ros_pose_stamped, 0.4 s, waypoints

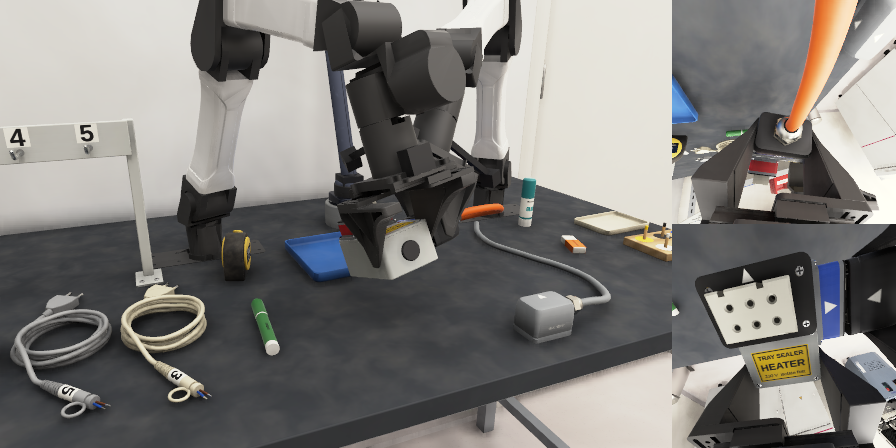R 434 -117 121, 27 20 -94, -14 98 17, 70. L 375 -31 113, 37 -45 -81, 93 13 35, 60. Camera 937 -392 347, -88 34 -33, 36 93 -1
right_pose: {position: {x: 0.4342, y: -0.1174, z: 0.1208}, orientation: {x: -0.060, y: 0.984, z: 0.094, w: 0.142}}
right_gripper: {position: 0.0698}
left_pose: {position: {x: 0.3753, y: -0.0308, z: 0.1127}, orientation: {x: 0.660, y: 0.686, z: -0.037, w: 0.305}}
left_gripper: {position: 0.0598}

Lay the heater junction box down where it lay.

right_pose: {position: {x: 0.4339, y: -0.1153, z: 0.1205}, orientation: {x: -0.103, y: 0.979, z: 0.091, w: 0.148}}
right_gripper: {position: 0.0591}
left_pose: {position: {x: 0.3708, y: -0.0311, z: 0.1108}, orientation: {x: 0.679, y: 0.670, z: -0.041, w: 0.296}}
left_gripper: {position: 0.0499}
